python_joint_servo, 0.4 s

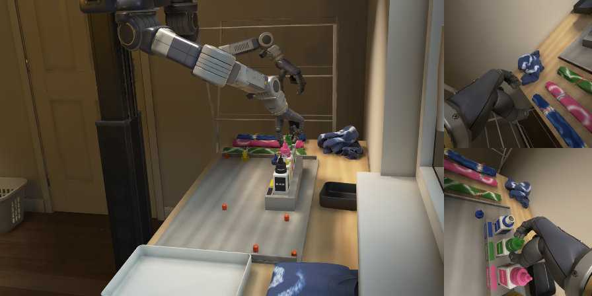R joints 25 73 -112 83 62 -31 19, 491 12 150, -1 -1 -100, 58 81 -1, 37, tips 15 21 124, 23 73 125, 6 73 125, -10 40 66, -22 40 59. L joints 87 51 -69 84 67 -70 -32, 464 459 228, 0 0 -100, -97 26 0, 60, tips 15 -9 124, 24 -84 125, 7 -84 125, -10 -40 66, -22 -39 60. Torso joints 734. Base. Camera 652 -1601 674, -22 92 -32, 97 22 -5
right.servo_j([0.430, 1.272, -1.958, 1.447, 1.088, -0.548, 0.327])
right.gripper.move(0.037)
right.move_thumb(0.015, 0.021, 0.124)
right.move_index(0.023, 0.073, 0.125)
right.move_middle(0.006, 0.073, 0.125)
right.move_ring(-0.010, 0.040, 0.066)
right.move_little(-0.022, 0.040, 0.059)
left.servo_j([1.526, 0.883, -1.200, 1.470, 1.164, -1.229, -0.560])
left.gripper.move(0.060)
left.move_thumb(0.015, -0.009, 0.124)
left.move_index(0.024, -0.084, 0.125)
left.move_middle(0.007, -0.084, 0.125)
left.move_ring(-0.010, -0.040, 0.066)
left.move_little(-0.022, -0.039, 0.060)
torso.move(0.734)
base.move(0.000, 0.000, 0.000)

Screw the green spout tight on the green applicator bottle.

right.servo_j([0.409, 1.239, -1.855, 1.259, 1.747, -0.663, -0.700])
right.move_middle(0.006, 0.074, 0.125)
right.move_little(-0.021, 0.039, 0.060)
left.servo_j([1.527, 0.882, -1.200, 1.471, 1.164, -1.229, -0.560])
left.move_little(-0.021, -0.039, 0.060)
